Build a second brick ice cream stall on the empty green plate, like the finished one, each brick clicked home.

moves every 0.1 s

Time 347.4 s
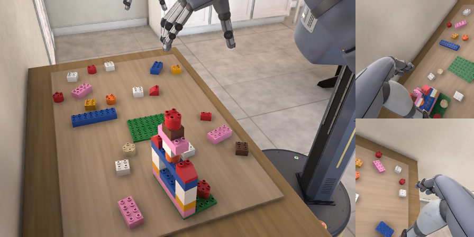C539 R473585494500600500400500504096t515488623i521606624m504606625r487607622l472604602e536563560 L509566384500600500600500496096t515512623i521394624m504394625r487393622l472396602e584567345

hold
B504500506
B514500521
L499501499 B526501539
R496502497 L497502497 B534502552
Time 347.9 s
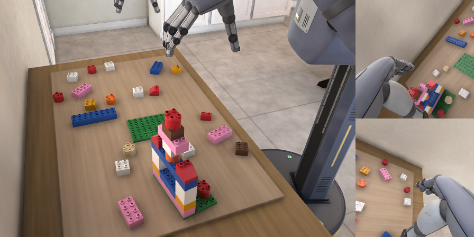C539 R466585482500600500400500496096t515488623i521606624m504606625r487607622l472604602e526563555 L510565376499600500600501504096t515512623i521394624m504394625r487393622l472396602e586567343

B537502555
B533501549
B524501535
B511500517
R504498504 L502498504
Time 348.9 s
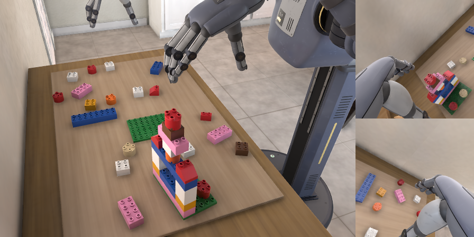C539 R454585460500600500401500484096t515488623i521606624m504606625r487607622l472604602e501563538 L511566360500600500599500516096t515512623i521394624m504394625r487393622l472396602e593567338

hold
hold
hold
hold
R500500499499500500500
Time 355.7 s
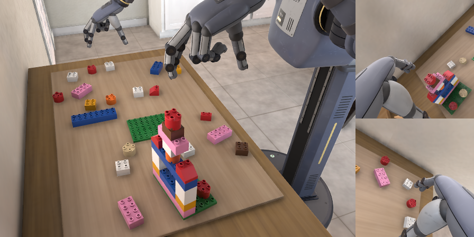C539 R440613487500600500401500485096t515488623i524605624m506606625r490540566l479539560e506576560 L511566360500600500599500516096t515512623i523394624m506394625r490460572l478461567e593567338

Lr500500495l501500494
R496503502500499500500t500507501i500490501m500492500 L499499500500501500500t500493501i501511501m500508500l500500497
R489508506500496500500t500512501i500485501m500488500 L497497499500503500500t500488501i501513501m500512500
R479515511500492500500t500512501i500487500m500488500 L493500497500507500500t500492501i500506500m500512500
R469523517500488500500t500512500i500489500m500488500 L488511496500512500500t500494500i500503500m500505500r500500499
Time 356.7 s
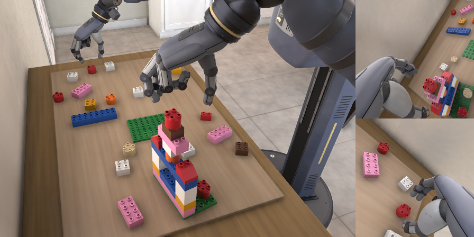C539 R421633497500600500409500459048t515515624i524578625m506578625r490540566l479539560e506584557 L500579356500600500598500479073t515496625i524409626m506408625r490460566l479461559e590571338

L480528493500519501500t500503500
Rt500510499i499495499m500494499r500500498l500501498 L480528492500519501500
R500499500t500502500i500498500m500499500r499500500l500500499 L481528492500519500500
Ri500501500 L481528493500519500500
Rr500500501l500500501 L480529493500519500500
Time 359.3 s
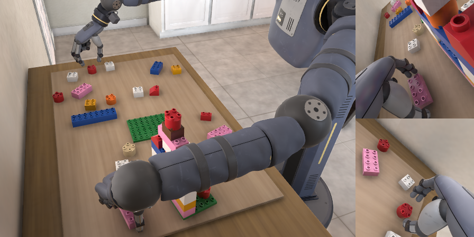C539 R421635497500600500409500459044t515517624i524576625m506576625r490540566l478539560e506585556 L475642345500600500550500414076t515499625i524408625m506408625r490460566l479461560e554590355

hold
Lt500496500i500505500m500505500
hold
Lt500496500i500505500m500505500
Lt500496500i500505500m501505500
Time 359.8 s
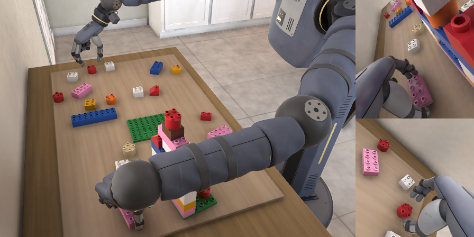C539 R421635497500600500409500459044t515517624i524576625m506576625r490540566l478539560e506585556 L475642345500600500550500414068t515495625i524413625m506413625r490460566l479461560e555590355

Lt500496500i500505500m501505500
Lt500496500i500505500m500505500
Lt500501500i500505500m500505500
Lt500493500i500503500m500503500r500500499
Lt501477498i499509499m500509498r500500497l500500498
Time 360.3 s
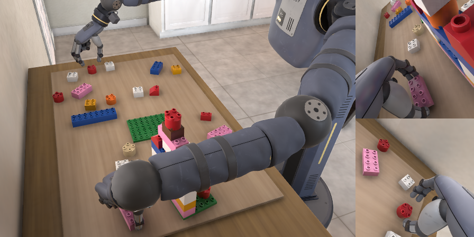C539 R421635497500600500409500459044t515517624i524576625m506576625r490540566l478539560e506585556 L475642345500600500550500414061t515494625i524418625m507418626r490460566l479461560e555590355

Lt502461493i498515498m499515496l501500497
L501494500t503460491i498518497m499518495r500500497
L501484500t503459490i499521496m499520494r500500497l501499497
L500470499r500500497
L500457500r500500497l500500498
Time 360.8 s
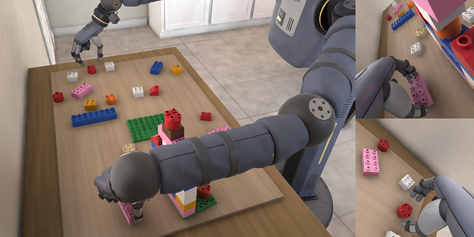C539 R421635497500600500409500459044t515517624i524576625m506576625r490540566l478539560e506585556 L475635345500600500550500414057t515491625i524419625m506418625r490460561l479460555e555588354

L497452504500497500500i498521497m500520495r500500497l500500498
L493453512500493500500
L489461519500488500500r500499498l500499498e505489494
L487474525500485500500e507494494
L487487529500483500500e507501495
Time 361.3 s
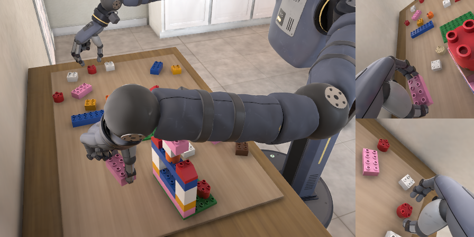C539 R421635497500600500409500459044t515517624i524576625m506576625r490540566l478539560e506585556 L472615351500600500561500421057t515491625i524418625m507418625r491460558l479460553e557581351

L488495530500482500500r499499498l500499498e507505496
L489500530501481500500e507504496
L491503529501481500500
L494506529500482500500r500498499
L496507529500482500500
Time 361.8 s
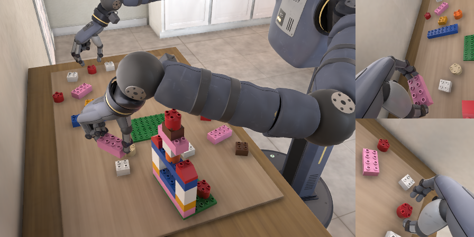C539 R421635497500600500409500459044t515517624i524576625m506576625r490540566l478539560e506585556 L465614368500600500586500448057t515490625i524418625m507418625r490458556l478459551e561583349

L498507529500481500500
L500507529500481500500
L502507529500482500500
L504507529501482500500
L506506529501481501500
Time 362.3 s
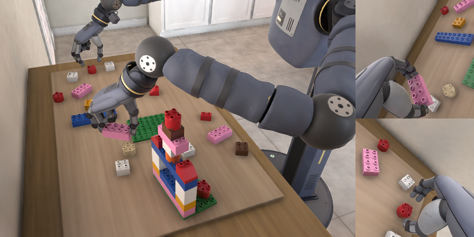C539 R421635497500600500409500459044t515517624i524576625m506576625r490540566l478539560e506585556 L465618384500600500598500480057t515490625i524418625m507418625r490457556l478459551e561586350

L508507529500481500500
L510508529500482500500
L512509529500482500500
L514512529500482500500
L516517528500481499500
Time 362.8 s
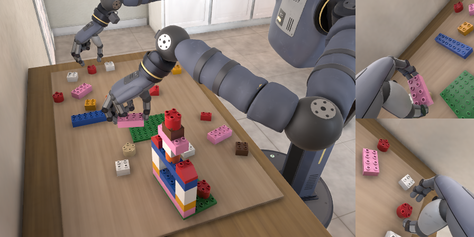C539 R421635497500600500409500459044t515517624i524576625m506576625r490540566l478539560e506585556 L471622400499600500599501514057t515490625i524418625m507418625r490457556l478459551e557589353

L515525524500484499500
L512530518500488500500e495513509
L508529511500493500500
L503522505
L501514501
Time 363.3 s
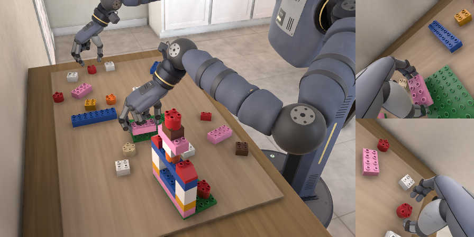C539 R421635497500600500409500459044t515517624i524576625m506576625r490540566l478539560e506585556 L476636408500600500595500532057t515490625i524418625m507418625r490457556l478459551e555596357

L500506500
L500502499
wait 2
L500500500
L500500500500499500500
hold
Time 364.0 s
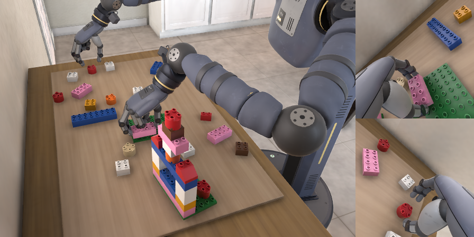C539 R421635497500600500409500459044t515517624i524576625m506576625r490540566l478539560e506585556 L476638408500600500595500532057t515490625i524418625m507418625r490457556l478459551e555597357

hold
L500501500501500500500
L500502500
L500504500501500501500
L500505500
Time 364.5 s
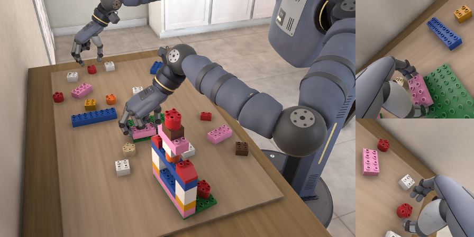C539 R421635497500600500409500459044t515517624i524576625m506576625r490540566l478539560e506585556 L476639408500600501594500533057t515490625i524418625m507418625r490457556l478459551e556598357

L500506500
L500507500
L500510500500500499500
R499502500 L500512500
R499506499500499500500 L500515500
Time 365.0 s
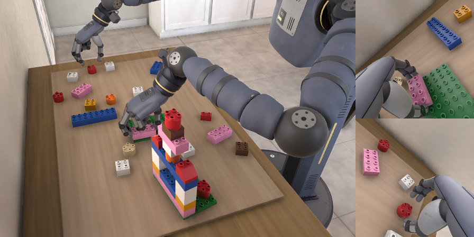C539 R421635497500600500409500459044t515517624i524576625m506576625r490540566l478539560e506585556 L476640408498600501594501533057t514491624i524419625m507419625r490457556l478459551e556598357

R498510499 L501517499
R497513499 L501516499
R498514499
R498513499 L501510500
R498511500 L501506500
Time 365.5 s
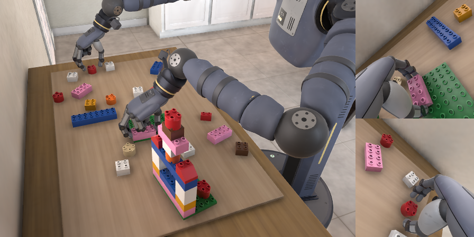C539 R421640497499600500409499458044t515517624i524576625m506576625r490540566l478539560e507588555 L476641408498600501594501533057t514491624i523419625m507419625r490457556l478459551e556599358

R498507500 L501505500
hold
hold
R500500500t500504500i500496500m501496500 L500503500t502469495i499515498m499515497
Rt500505500i500495500m501495500 L500500500t501489500i500505500m500505500
Rt500505500m500495500 L500499500t500501500i500499500m500499500
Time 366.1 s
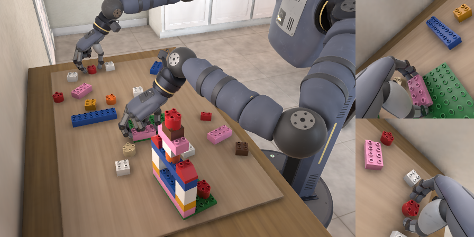C539 R420642497500600500409500458038t515520624i524573625m507573625r490540566l478539560e507588555 L476640408499600501594500533058t514492624i524419625m506419625r490457556l478459551e556598358

Rt500504500i500495500m500495500 L500499500500500500500t500502500i500498500m500498500
Rt500504500i500495500m500495500 Lt500502500i500497500m500497500
Rt500504500i500495500m500495500 Lt500503500i500496500m500496500
Rt500504500i500495500m500495500 Lt500508500i500490500m500490500r500502504l500500503
R500499499t500501500i500499500m500499500 Lt500505500i500493500m500493500r500501504l500501503
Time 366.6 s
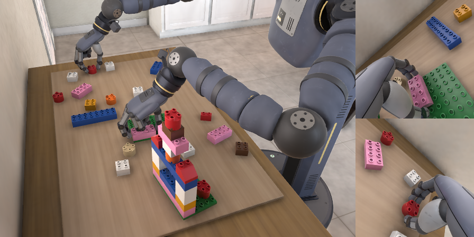C539 R420642497500600500409500458027t515524625i524567626m506566626r490540566l478539560e507588555 L476640408499600501594500533070t514497624i524412626m506412625r490458556l478459551e556598358

R502490498500499500500t501515496i499494498m500494497r500500499l501500499 L500498500r500502507l501502506
R506482495500496500500t503529490i498488496m499488494r500500497l501500497 L500496500t501499500l500501503
R513481487500491500500t504537484i498482494m499483492 L500489499r500500504
R520485478500487500500t504535485r500500497l501500497 L497483497500499500500r500500502l500500502
R525491472500484500500t504535485i497481493m499482492r500500497l501500498 L489482491500497500500t500499500r500500502
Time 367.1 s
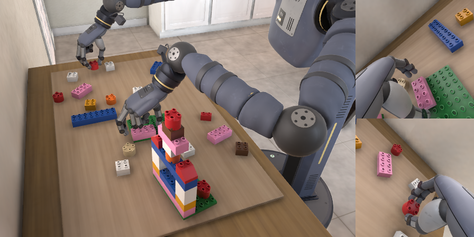C539 R426635492500600500415500448023t515528624i525566625m506566625r490540563l479539557e507586557 L475636407499600501594501533077t515500624i524408626m506408625r490459564l478460557e555597357

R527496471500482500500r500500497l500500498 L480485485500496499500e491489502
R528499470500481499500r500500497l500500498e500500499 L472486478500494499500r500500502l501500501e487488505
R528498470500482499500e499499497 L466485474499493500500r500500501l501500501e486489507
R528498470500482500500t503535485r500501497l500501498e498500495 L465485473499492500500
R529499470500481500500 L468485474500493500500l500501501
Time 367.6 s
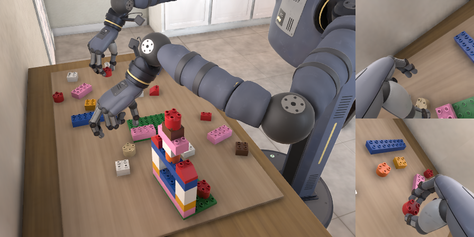C539 R441633476499600500437500422023t515528624i523566625m505565625r491540559l479540554e507586556 L460628395500600501590499544076t515499624i524408626m506408625r490460566l479460559e548591360

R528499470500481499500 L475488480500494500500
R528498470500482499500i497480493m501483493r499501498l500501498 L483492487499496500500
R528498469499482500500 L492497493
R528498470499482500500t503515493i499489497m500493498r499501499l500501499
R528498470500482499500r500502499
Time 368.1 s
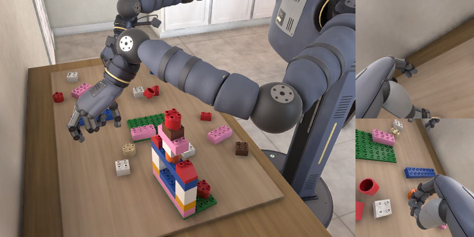C539 R456633460499600500467500406000t516549617i522555622m506552620r490542556l478541551e505588550 L452624389501600500587499549076t515499624i524408626m506408625r490460566l479461560e544589364

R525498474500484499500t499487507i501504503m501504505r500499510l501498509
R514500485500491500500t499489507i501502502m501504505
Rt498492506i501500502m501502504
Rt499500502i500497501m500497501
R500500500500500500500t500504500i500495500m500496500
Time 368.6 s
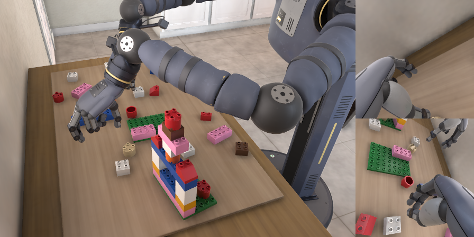C539 R463632453500600500482500402000t515540625i524556626m507553625r490541566l479539560e505589545 L452624389501600500587500549076t515499624i524408626m506408625r490460566l479461560e544589363

Ri500495499m500499499
Rt502517494i498492497m499493496r500500498l500500498
R500499501500501500500t502522490i497491495m499490494
R500499500498504500500t501511495i499499498m500498498
R500499498497507501500t500489500i501512501m500513501r500500501l501500500
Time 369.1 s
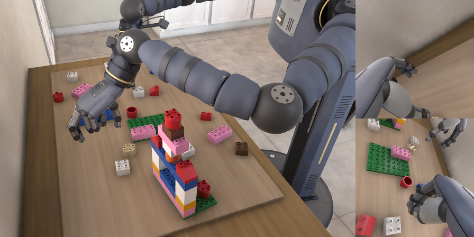C539 R463632453500600499479499402000t515545623i523553624m507551624r490541564l479539558e505589546 L452624389501600500587499549076t515499624i524408626m506408625r490460566l479461560e544589363

R501499495495511500500t500476501i501516501m500518501l500500501
R502498493493515500500t499474502i500518501m501520501r500500502
R502498493492517500500i500513500m500513500l500500501
R501499494492517500500
R501500494492517499500
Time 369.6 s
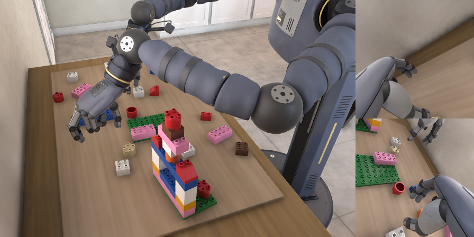C539 R464631449498599487454488412039t515520625i524574625m507574625r490541566l478539560e507592550 L452624389501600500587499549076t515499624i524408626m506408625r490460566l479461560e544589363

R501499493492517499500
R501500493492517498500
R501500493492517497500
R502501493492517497500
R501501493492517497500
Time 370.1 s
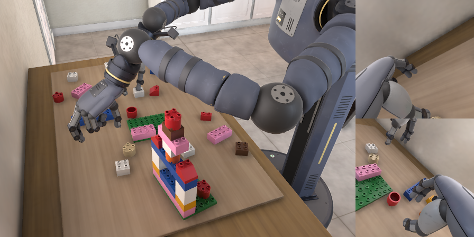C539 R464631445496596474429479433041t515519625i524575625m507575625r490541566l479539560e509599550 L452624389501600500587499549076t515499624i524408626m506408625r490460566l479461560e544589363

R501502493492517496500
R501502493492517495500e505514493
R502502493492516495500e505514493
R501502493491516495500e506516491
R501503493491516495500
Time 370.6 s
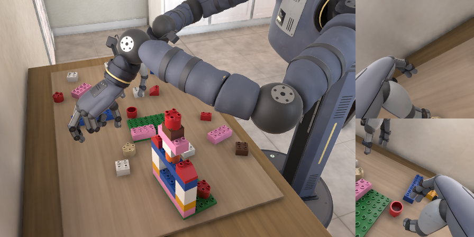C539 R465632440494592460410478462041t515519625i524575625m507575625r490541566l479539560e512607546 L452624389501600500587499549076t515499624i524408626m506408625r490460566l479461560e544589363

R501503494492516494500
R502504493492515493500
R501504493491515493500
R501504493491515493500
R501505493492515493500
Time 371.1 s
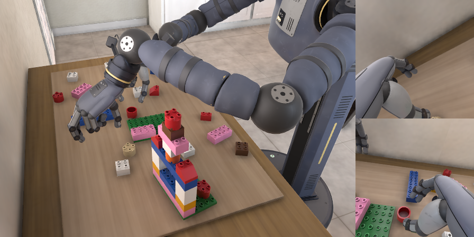C539 R465634436492585448401487492041t515519625i524575625m507575625r490541566l479539560e516616539 L452624389501600500587500549076t515499624i524408626m506408625r490460566l479461560e544589363

R501505493492514492500
R501505494492513492500
R501504495494510494500e504506492
R501502497496506497500
R501501498498503498500
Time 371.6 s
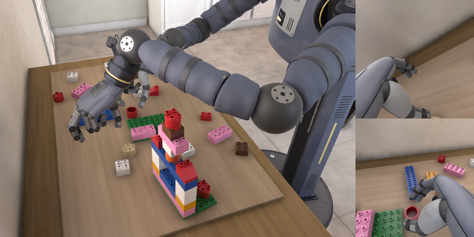C539 R465636433491579440401499514041t515519625i524575625m507575625r490541566l479539560e519621533 L452624389501600500587499549076t515499624i524408626m506408625r490460566l479461560e544589363

R500501499499501499500
R500500500
hold
hold
R500507501
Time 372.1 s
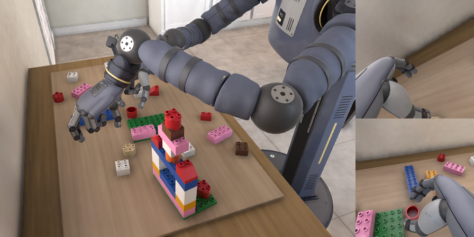C539 R465636433491579439401500515041t515519625i524575625m507575625r490541566l479539560e519621533 L452624389501600500587500549076t515499624i524408626m506408625r490460566l479461560e544589363

R500513501
R499516501
R499513500
R501508500
R501503500
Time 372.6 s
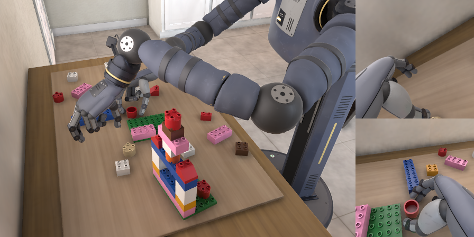C539 R465642433491579439401500515041t515519625i524575625m507575625r490541566l479539560e521624533 L452624389501600500587500549076t515499624i524408626m506408625r490460566l479461560e544589363

hold
hold
Rt500507500i500495500m500496501
hold
Rt500506500i500495500m499495500
Rt500505500i500495500m499494500
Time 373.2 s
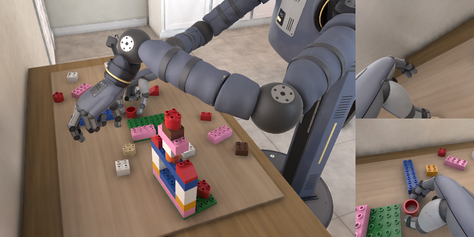C539 R465642433490579439401499515031t515525625i524570625m507573626r490541566l479539560e521624533 L452624389501600500587500549076t515499624i524408626m506408625r490460566l479461560e544589363

Rt500505500i500495500m499494499
Rt500500499i499500500m500494500
Rm500494499
Rt501502499i500498499m500499499
Rt502517496i499491498m499494497r500500498l500500499
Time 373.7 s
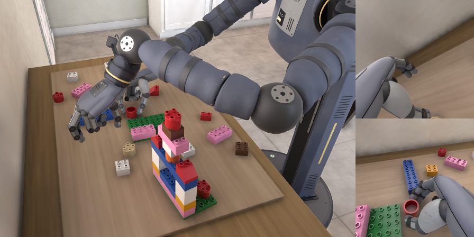C539 R465642433491579439401499515028t515526624i524569625m507569625r490541566l479539560e521624533 L452624389501600500587500549076t515499624i524408626m506408625r490460566l479461560e544589363

Rt503530490i499485496m499487495r500500497l501500497
Rt504538484i497480494m499482493
Ri497479493r500500497l501501497
Rt505535485m499482493r500500497
Rl500500498
Rr500500497l500500498
hold
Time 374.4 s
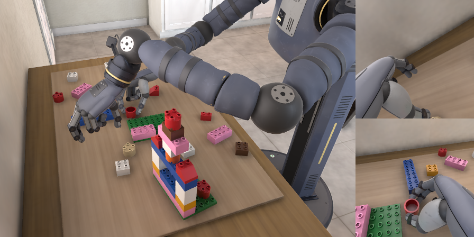C539 R465642433491579439401500515024t514529624i524568625m506568625r490540560l479540554e521624533 L452624389501600500587500549076t515499624i524408626m506408625r490460566l479461560e544589363

Rr500501497l500501498
hold
R500496500501500500500
R500488500503499499500r500501498l500501498
R499483500506497499500t505532487i498481494m500484494
R498484501511495498500t503525491i498485496m500488496
